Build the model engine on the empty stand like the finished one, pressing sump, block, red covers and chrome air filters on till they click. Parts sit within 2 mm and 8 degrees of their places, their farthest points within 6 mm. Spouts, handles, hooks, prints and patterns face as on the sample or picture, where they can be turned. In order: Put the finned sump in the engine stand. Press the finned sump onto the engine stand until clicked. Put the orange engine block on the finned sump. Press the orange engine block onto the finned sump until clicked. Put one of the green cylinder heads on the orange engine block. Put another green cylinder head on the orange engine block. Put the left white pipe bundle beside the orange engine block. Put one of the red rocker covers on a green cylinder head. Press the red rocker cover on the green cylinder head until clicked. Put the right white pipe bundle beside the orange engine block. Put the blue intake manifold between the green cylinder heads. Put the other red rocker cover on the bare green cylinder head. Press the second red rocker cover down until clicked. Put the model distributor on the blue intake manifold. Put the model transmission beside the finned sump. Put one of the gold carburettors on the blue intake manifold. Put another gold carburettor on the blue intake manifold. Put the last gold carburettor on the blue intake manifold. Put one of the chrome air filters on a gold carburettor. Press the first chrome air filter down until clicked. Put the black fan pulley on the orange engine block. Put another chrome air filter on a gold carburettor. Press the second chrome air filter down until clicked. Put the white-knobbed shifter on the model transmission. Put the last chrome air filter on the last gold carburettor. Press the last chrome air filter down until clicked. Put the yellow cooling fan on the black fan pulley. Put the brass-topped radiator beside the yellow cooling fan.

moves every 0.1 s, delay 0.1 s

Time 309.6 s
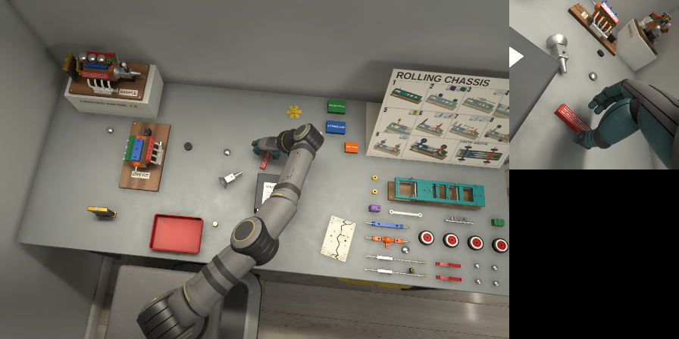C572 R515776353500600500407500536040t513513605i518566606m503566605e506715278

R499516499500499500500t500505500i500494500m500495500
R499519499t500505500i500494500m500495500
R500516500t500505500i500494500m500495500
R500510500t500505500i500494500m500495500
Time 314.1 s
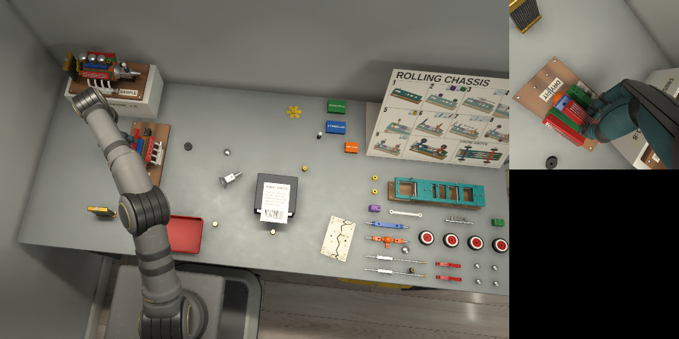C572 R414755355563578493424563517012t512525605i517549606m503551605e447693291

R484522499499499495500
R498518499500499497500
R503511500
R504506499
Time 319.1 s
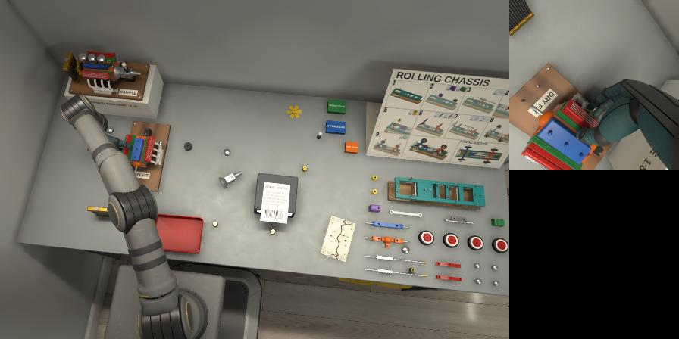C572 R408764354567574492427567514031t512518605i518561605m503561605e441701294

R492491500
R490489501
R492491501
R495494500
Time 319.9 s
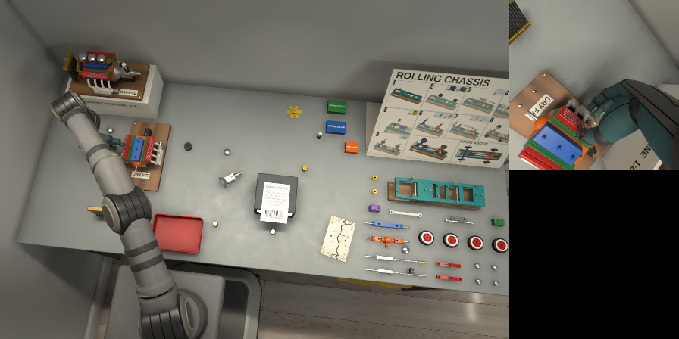C572 R405761354567574492427567514030t512518605i518560605m503561605e437703293

hold
Rt500504500i500497500m500497500
R502500500500500499500t500507500i500495500m500495500
Ri500495500m500495500
R502500500500500498500t500506500i500495500m500494500
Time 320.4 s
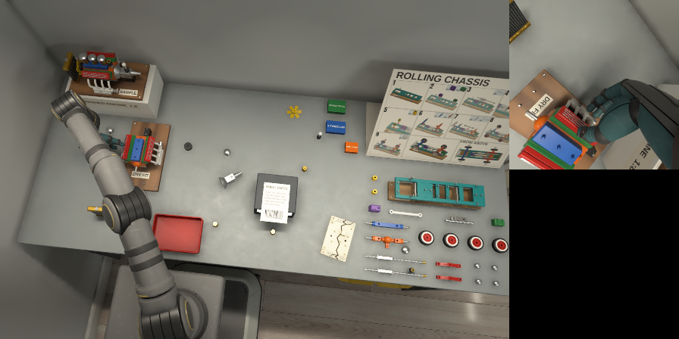C572 R405761355567574492427567514023t512522605i518557605m503558605e437703293

Rt500506500i500495500m500494500
R502500499500499498500t500506500i500494500m500494500
Rt500506500i500494500m500494500
R502500499500499498500t500506500i500494500m500494500
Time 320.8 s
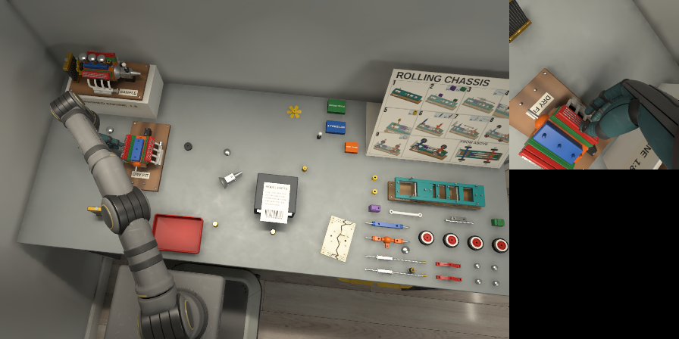C572 R405761355569572492429569513010t512529605i518551606m503551606e436703293

Rt500506500i500494500m500494500
R502500500500500498500t500506500i500494500m500494500
R504502500t500504499i500497499m500498499
R507505499t501509497i499494498m501497499
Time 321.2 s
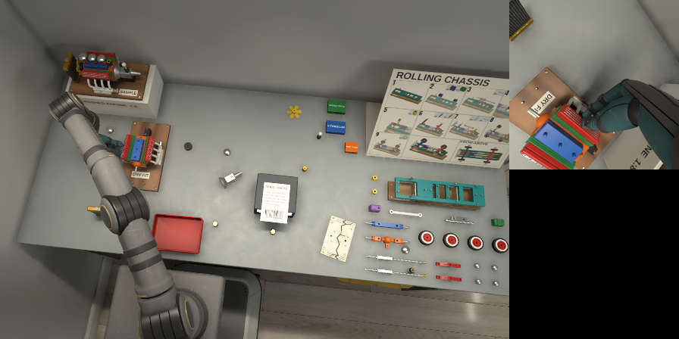C572 R405761354570571493430570513000t513535605i518545606m503544606e436704293

R508507499i499493498m501497499
R509507499
R510509499t501505498i500497499
R513512499500500500500t502508498i500495498
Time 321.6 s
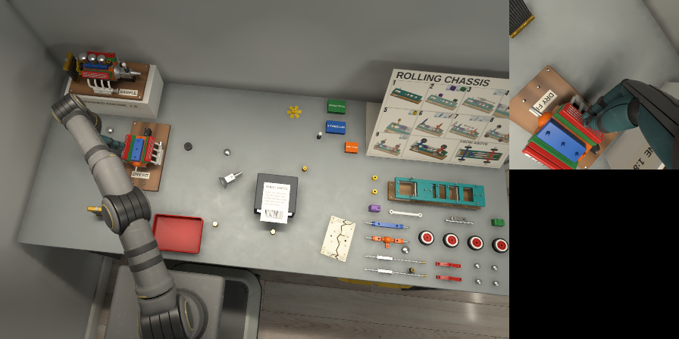C572 R406762354570571493430570513000t511536605i518543606m504543605e437703293

R514513499t502510497i499494498m500497499e514496503
R515514500t503512496i499493497m500496498
Rt503509497i499495498m500497499
Rt503508497
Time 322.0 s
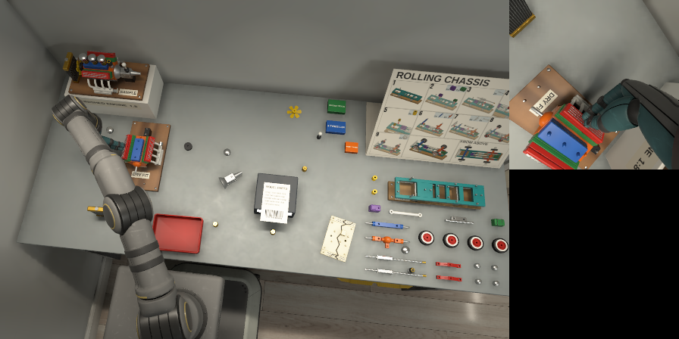C572 R407762354570571494430570514000t510537604i517542605m504542605e439701293

R502500501500500500500t503509497i500495498
hold
Rt503510496i500494497m500497498
Rt503509497i499494498
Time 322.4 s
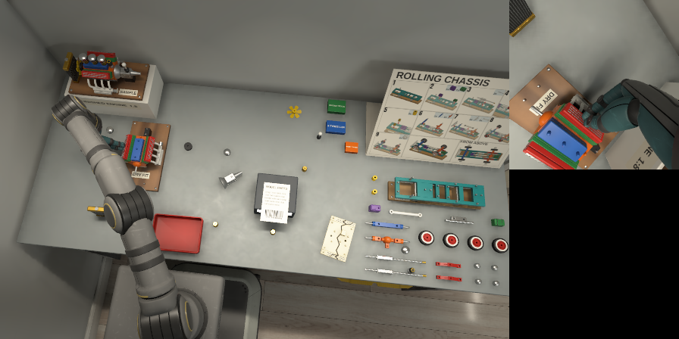C572 R407762354570571494430570514000t511537604i518542605m504542605e439701293

Rt503510496i499493497
Rt503512495i498492496m500496498
R501500501t503511496i499493497
R498496502499500500500t503512495i499492496
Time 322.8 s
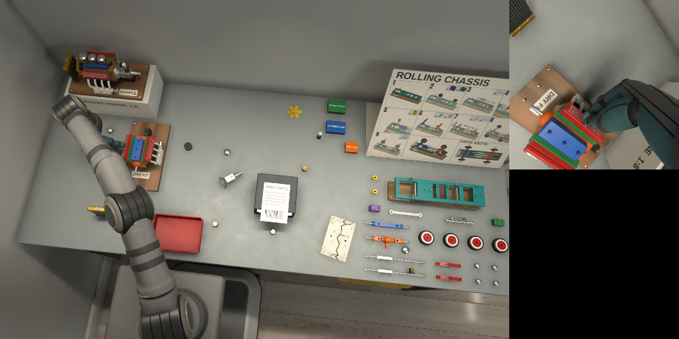C572 R407762354570571494430570514000t511538604i518542605m503543605e439701293

R495493502t503513495i499491496m501495498
R492490502499500500500t503512495
R493490501499500500500
R495493501i499492497
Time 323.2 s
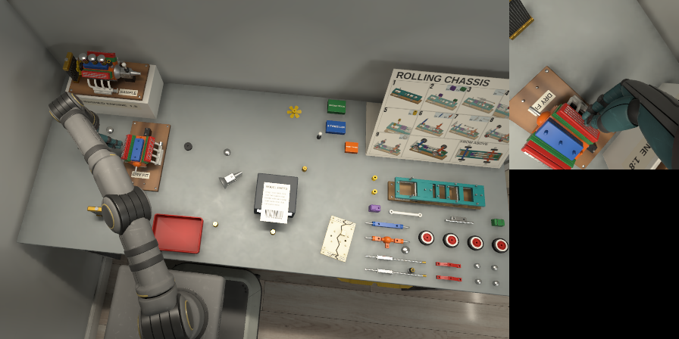C572 R405760355570571493430570513000t511539604i518542605m504543605e437703293

hold
R500499500
Rt503511496
Rt502505499i499496499m500497499
Rt501501499i500498499m499499499
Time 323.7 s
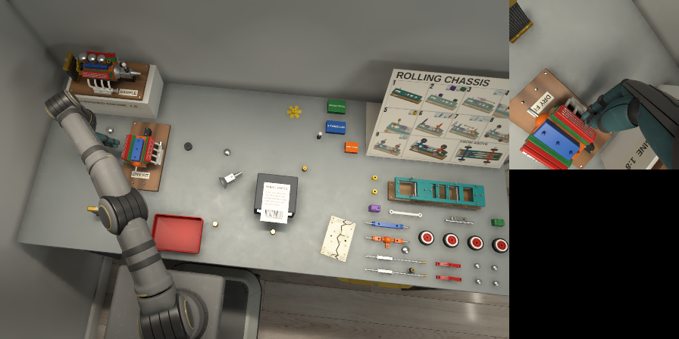C572 R404759355570571493430570512000t511539604i518542605m504543605e434705293

Rt501501499i500499499
Rt501500499m499499499
Rt501503499m500499500
Ri500499500
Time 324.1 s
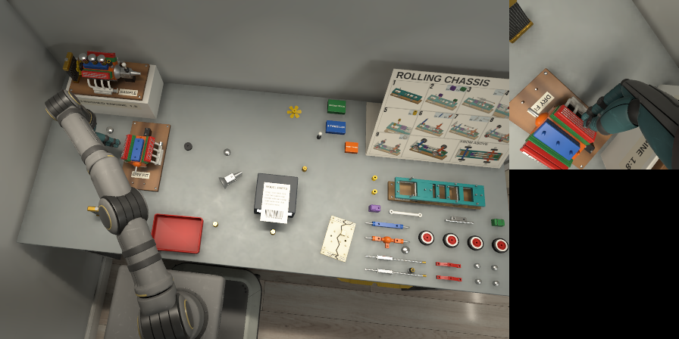C572 R404759355570571493430570513000t511536604i518541605m503542605e434705293

Rm501499500
Ri501500500
Rt501503499
hold
Rt501502499i500501500
hold
hold
Rt501503499i500501500
hold
hold
Ri500501500
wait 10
Rt500503498
Ri501502500
Rm500498499
R501499500i501501500
R501494500500502500500t500499500i501505501m500503500
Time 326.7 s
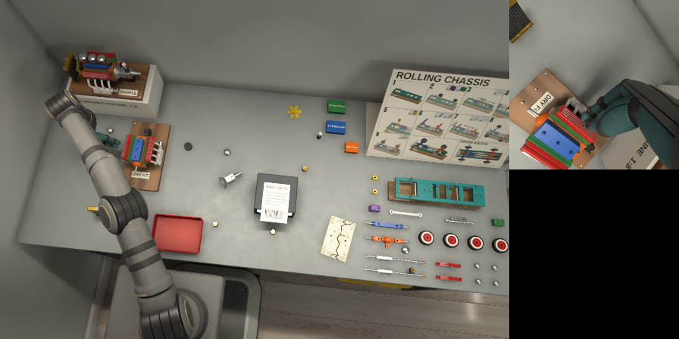C572 R404759355570571493430570513000t511535603i519541605m504542605e434705293

R503488499500504501500t500488501i501515502m500513501
R512482496501508502500t500479501i502523503m500517501
R524478492501513503500t501480500i501523501m500518500
R540481486502518504500t501487500i500519499m500512499
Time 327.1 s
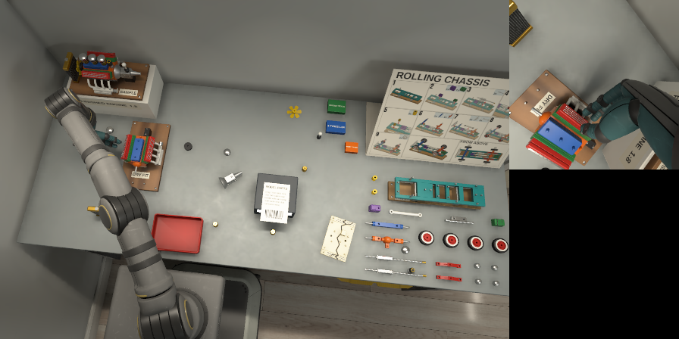C572 R405756354569571491430570515012t511526604i520550607m504552606e435704293

R553487480502522506500i498511498
R563494476503524506500i498503498m500503500
R568498473503525506500i499499499
R569500472503525506500t501500500
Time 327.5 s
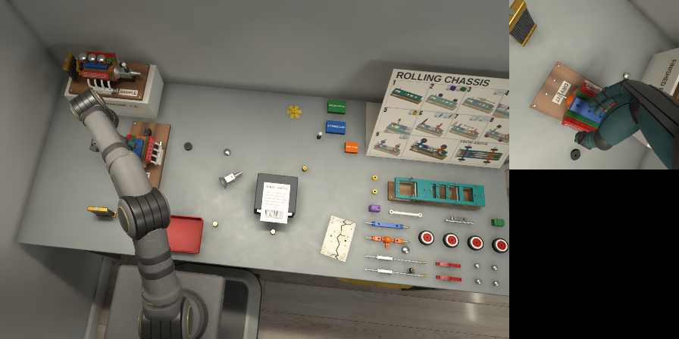C572 R422751348561576477432565535039t512513604i518566606m504564605e451687288

R569500472503525506500t501501500i500499499
R569500473502525506500i499499499
R569499473502526505500
R569499473503526505500
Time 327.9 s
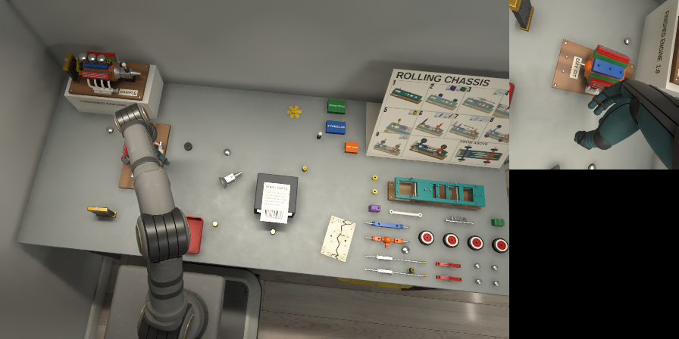C572 R443752339547581464441559555038t512514604i518564605m504564605e464674276

R569499473504525504500
R569500473505525504500
R568500473505525503500
R568499473506525503500
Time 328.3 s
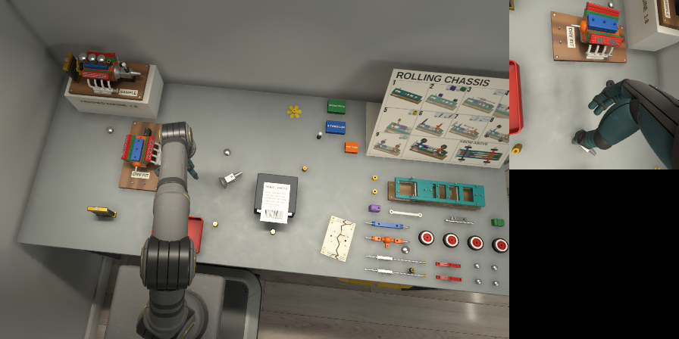C572 R465752330531585457456553573038t512514604i517564605m504564605e469667263

R568499472506525502500
R569499472506525502500
R569499472506525502500
R569499473506525502500
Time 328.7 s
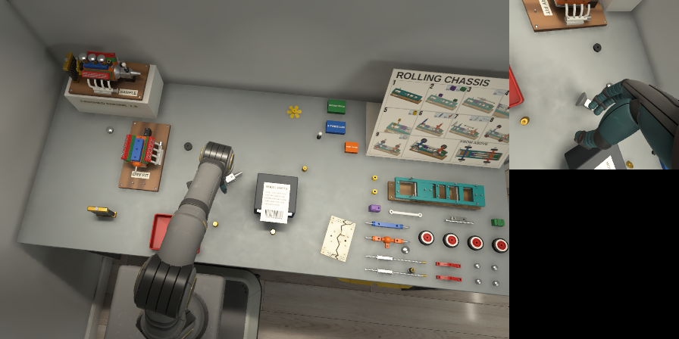C572 R487752321516589456477546586038t512514604i517564605m504564605e470663253

R568500472506525502500
R568500472506525501500
R568500472506525500500
R568500472506525499500
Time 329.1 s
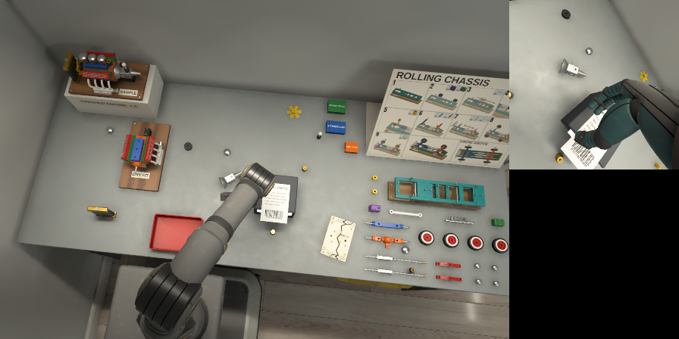C572 R508752312502592460501540592038t512514604i517564605m504564605e471663249

R568500472506525498500e518503493
R568499472506525498500
R567499471506525498500
R567499471506525497500
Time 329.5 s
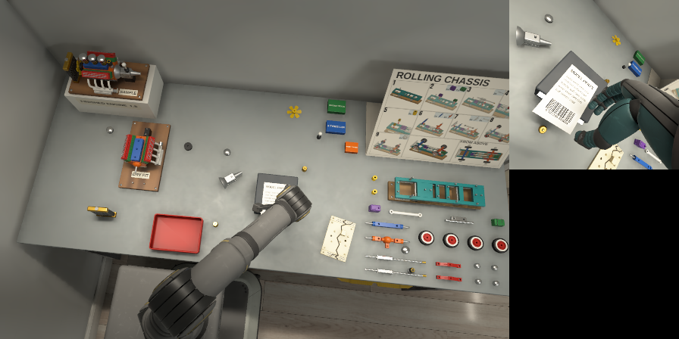C572 R530752304493594467528533590038t512514604i517564605m504564605e477664247

R567500471506525497500
R567500472505525497500
R567500472506525497500
R567500472505525496500
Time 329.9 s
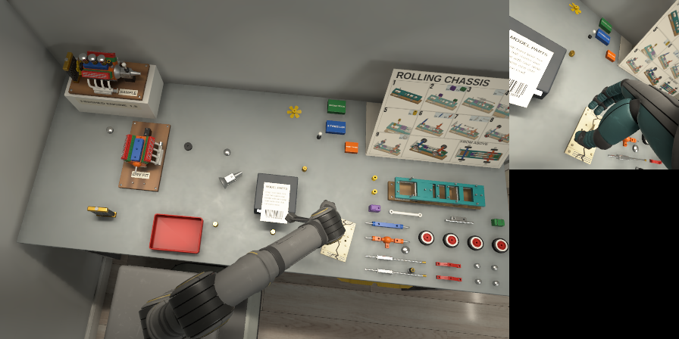C572 R551752295487596476553527581038t512514604i517564605m504564605e484666246

R566500471505525496500
R566500471504525495500
R566500472504525494500
R566500472503525494500
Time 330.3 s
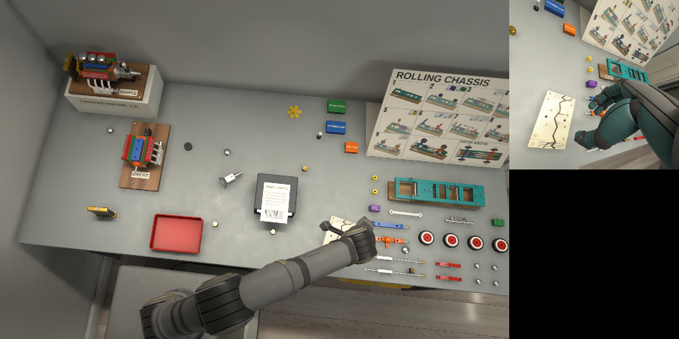C572 R573752286486598486574520564038t512514604i517564605m504564605e493671246

R565500473503525493500
R565500473503525493500
R565500473503525493500
R564501473503525493500
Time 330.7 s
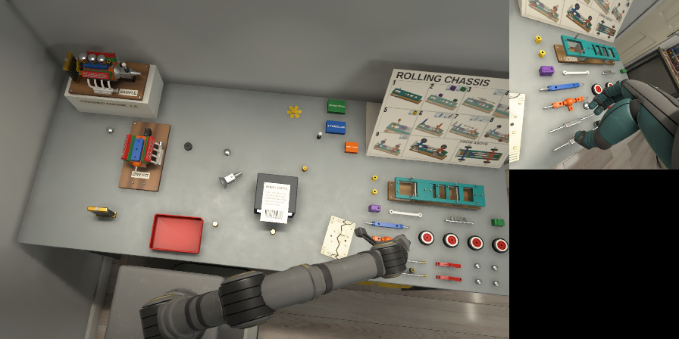C572 R594752277489599493590513541038t512514604i517564605m504564605e503679248

R562504474503525493500
R553514478502523494500
R541527484502522494500
R526542491501519495500
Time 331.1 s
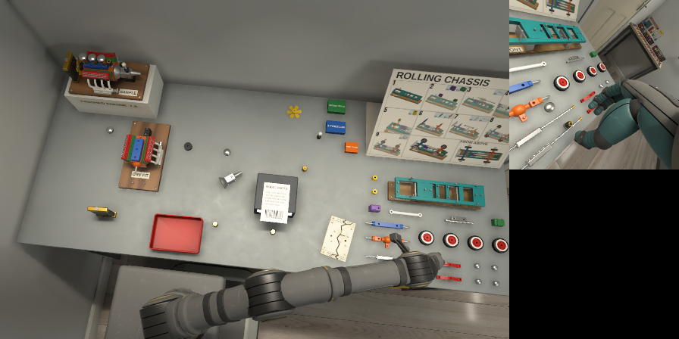C572 R612753269494600498598507519038t512514604i517564605m504564605e513693249

R513553496501516495500
R505549499500511496500
R500540500500507497500
R499523500500504498500
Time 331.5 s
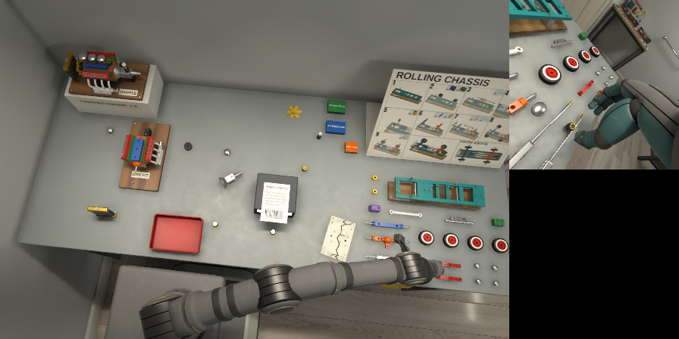C572 R619769267499600500600501499038t512514604i517564605m504564605e517704252

R499511501
hold
hold
hold
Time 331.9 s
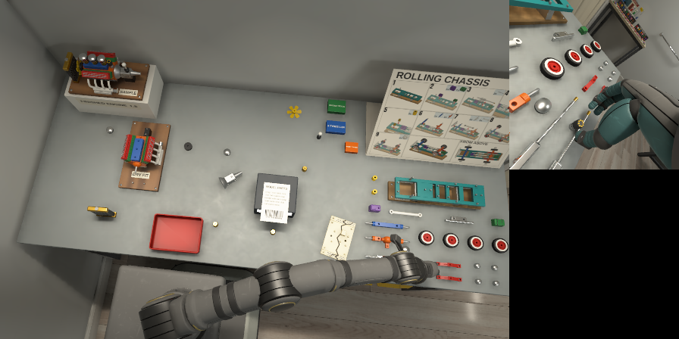C572 R619774267500600500600500496038t512514604i517564605m504564605e517706254

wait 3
R498500501
hold
hold
R499499501
hold
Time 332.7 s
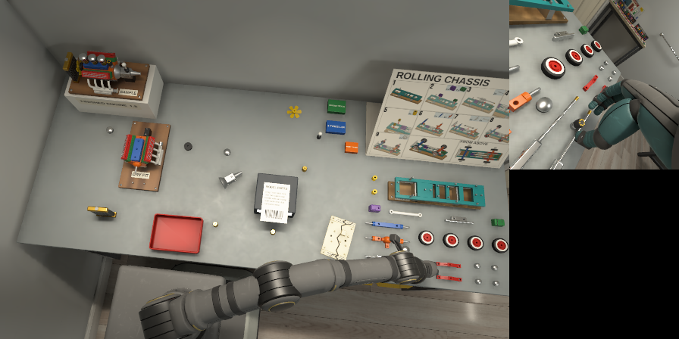C572 R618774267500600500600500496038t512514604i517564605m504564605e517705254

hold
R500507500t500503500i500498500m500496500
R501514500t500504500i500496500m500495500
R501518500t500504500m500495500
R500516500t500504500i500496500m500495500
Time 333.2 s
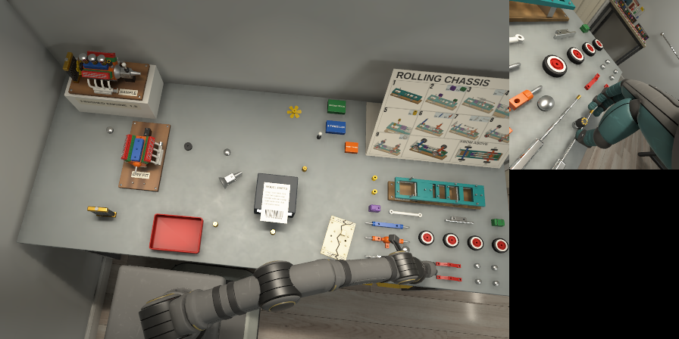C572 R618777267500600500600500496032t513517604i517562605m504560605e518706254

Rt500504500i500496500m500495500
R499505500i500496500m500495500
Rt500503500i500496500m500495500
R500500501t500504500i500496500m500495500
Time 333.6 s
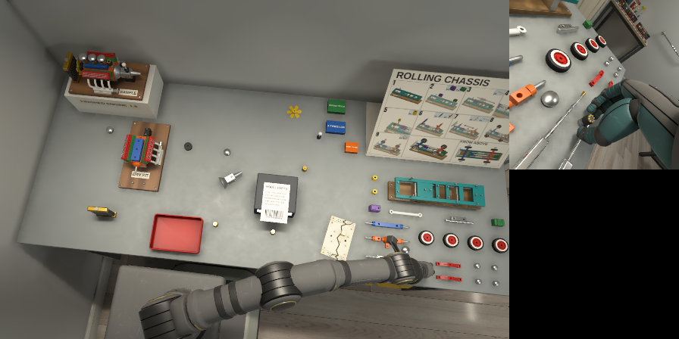C572 R618780267500600500600500496024t513520604i517558605m504555605e518709254

Ri500496500m500495500
Rt500504500i500496500m500495499
Rt500504500i500496500m500494499
Rt500504500i500496500m500495500
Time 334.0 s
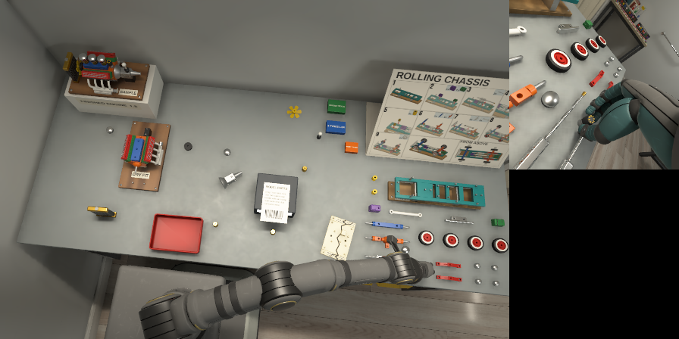C572 R618780267500600500600500496014t513524604i517553605m504549605e518709254

Rt500504500i500496500m500496500
Rt500499500i500496500m500501500
Ri500496500
Rt500502500i501500500m500499500
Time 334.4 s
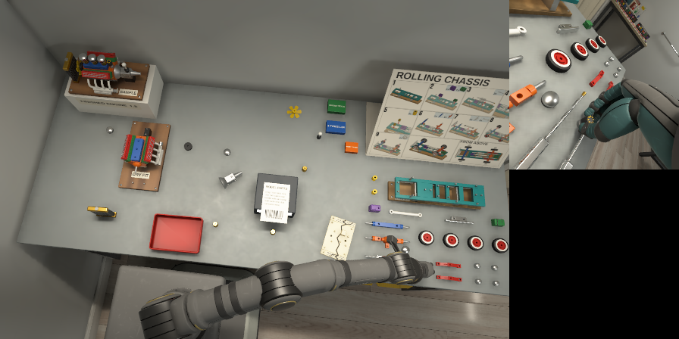C572 R618780267500600500600500496010t513525605i517549605m504547605e518709254

Rt500508498i500499499m500497499
hold
R500496500
R500490500500499500500i500497499m500497499
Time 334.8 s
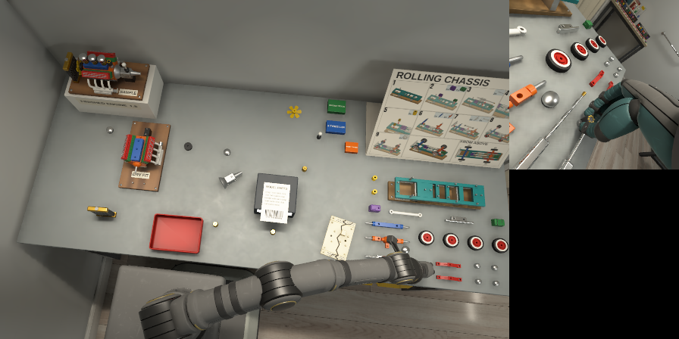C572 R618780267500600500600500496008t513527604i518549605m503546605e518709254

R500477500500497500500t500506499i500495499
R499461501500493500500m500496499
R496449502500489500500
R491444505500485500500t500507498
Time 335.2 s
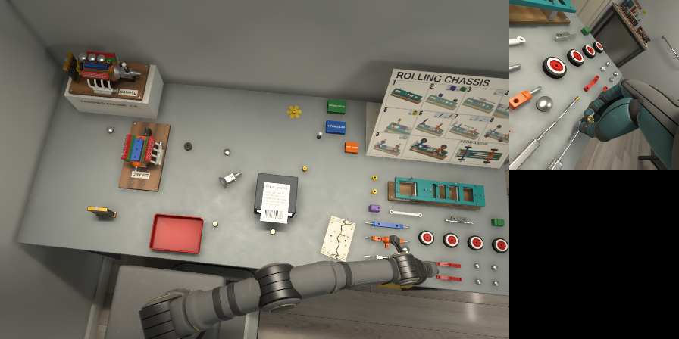C572 R618772267500600500600500500007t513527605i518548605m503546606e518706253

R481452510500481500500
R468465517500478500500
R455479523500476500500t500508498
R446490527500475500500i499495498m500496498
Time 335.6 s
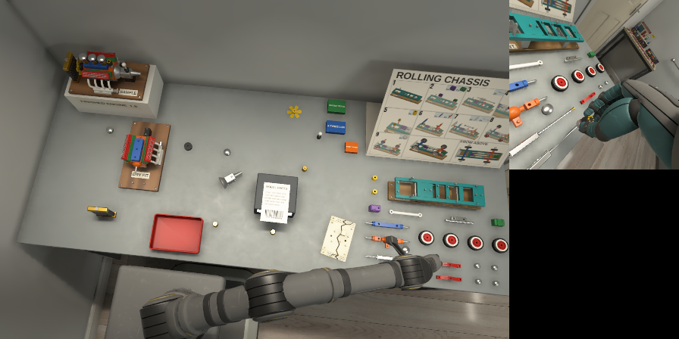C572 R612758270500600500598500521007t513527604i518548605m503546606e513693249

R442496529500475501500t500509497
R440498530500474501500
R440499531500474501500
R440499530500474501500
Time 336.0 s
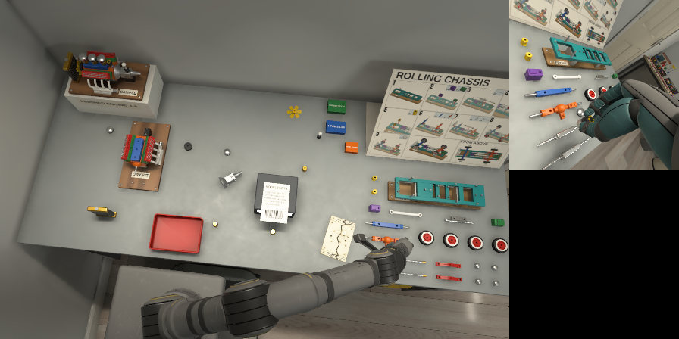C572 R596756278500600500590500544007t513528604i517548605m503545605e504680244

R440499530500474501500e479481481
R440499530500474501500e481484482
R440499530500474501500
R440499530500474501500
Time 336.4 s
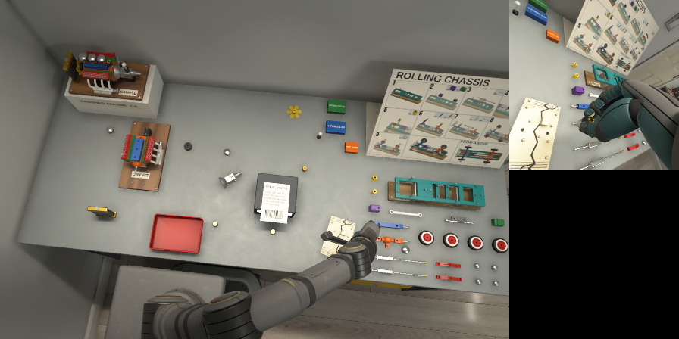C572 R574756288500600500571500571007t513528604i517548605m503545605e497672238

R440500530500474501500
R440500530500474501500
R440500531500474501500
R440499531500474501500
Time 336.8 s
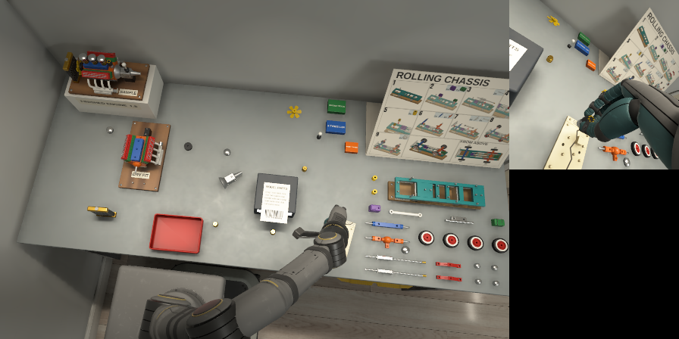C572 R555755298500600499548501588007t513528604i517548605m503545605e491669235

R440499530500474501500
R441499530500474501500
R441499530501474501500
R441499530501474500500
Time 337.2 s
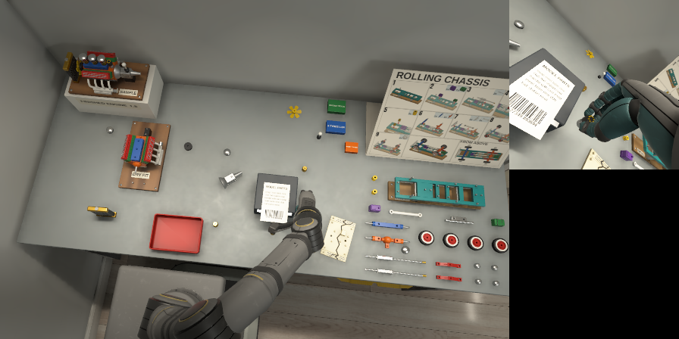C572 R536755307500600499520501598007t513528604i517548605m503545605e487666235

R450499525501479501500
R468499515500486500500
hold
hold
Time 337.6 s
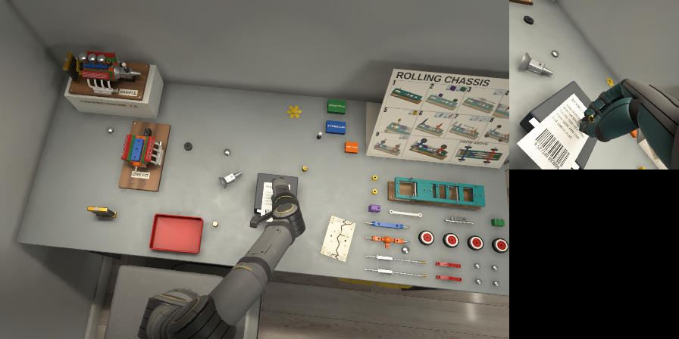C572 R521755315500600500498500600007t513528604i517548605m503545605e485666236

R500500501500500501500
hold
hold
R482500510500492500500
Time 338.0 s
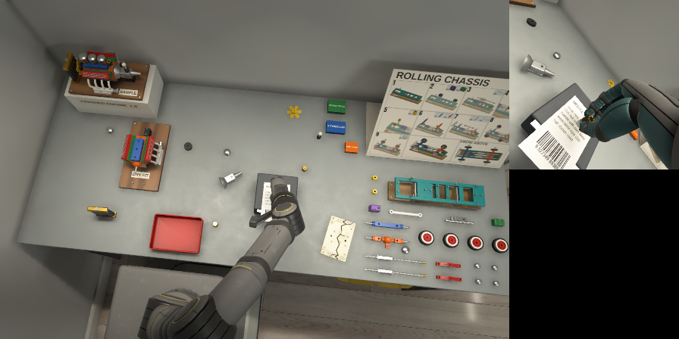C572 R520755315500600500498500600007t513528604i517548605m503545605e485666236

R463500519500484500500
R446499527500477500500
R442499529500475500500
R441499530500474500500t499508498i500494498m501496498
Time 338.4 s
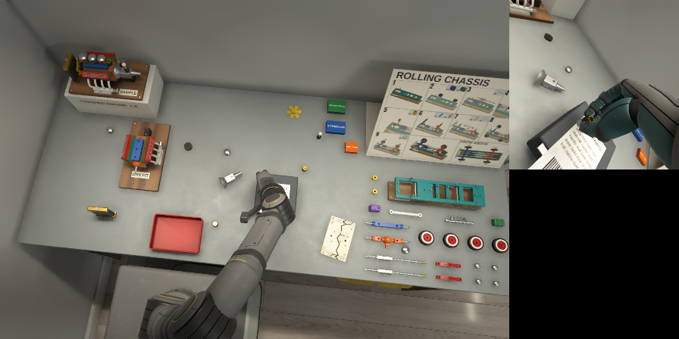C572 R509755320500600499481501598007t513528604i517548605m503545605e485666237

R441499530500474500500
R440499530500474500500
R440499530500474501500
R440499530500474501500
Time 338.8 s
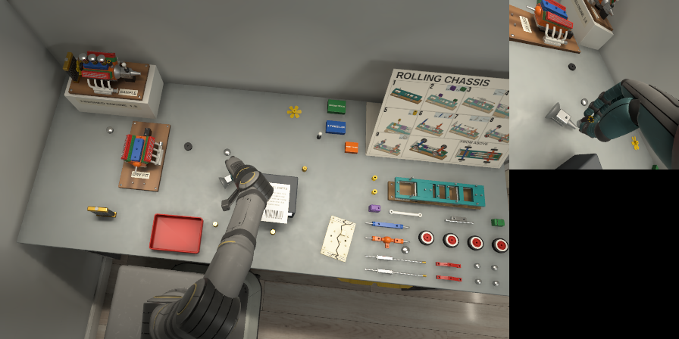C572 R490755330500600499454501589007t513527604i518548605m503545605e487667243

R441499530500475501500
R441499529500475500500
R441499529500475500500
R441499529500474500500
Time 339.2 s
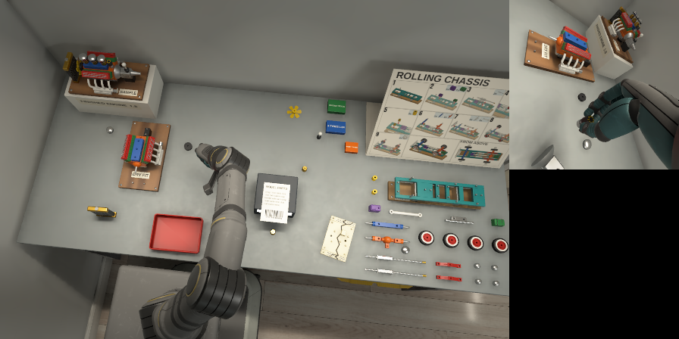C572 R473754338500600499433501574007t512527604i518548605m503545605e490670252

R441499530501474500500
R441499530501474501500
R441499530501475501500
R440500529500475501500
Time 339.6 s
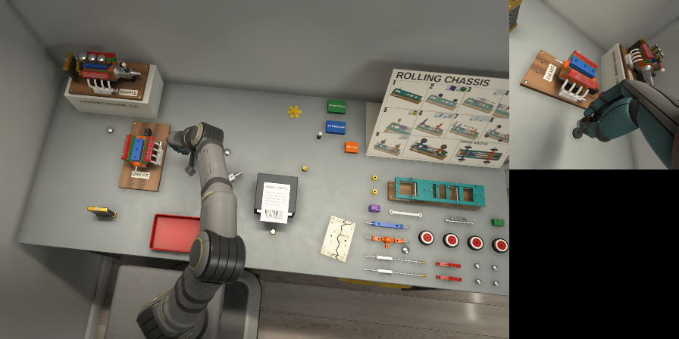C572 R454754348500600499414501552007t512527604i518548605m503545605e489677266

R441500529500475500500
R441500529500474500500
R443500528501475500500
R451504523501479500500
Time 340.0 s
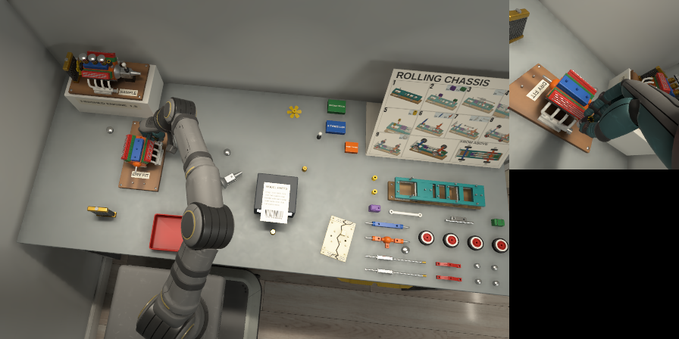C572 R432754358500600499402500522007t512527604i518548605m503545605e483686282

R461508517501484500500
R476510510500490500500
R487510505500494500500
hold
